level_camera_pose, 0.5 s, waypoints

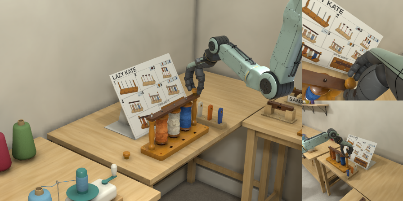R 199 815 2040, 0 100 0, -52 0 85, 33, tips 19 30 149, 31 82 150, 8 83 150, -13 48 79. Base. Camera 1013, 0 39 92, 100 -1 0
R550704760500600500448500585033t500500500i500500500m500500500r500500500 B500500500

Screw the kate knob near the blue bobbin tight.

R550704760500600500408500539033i500499500
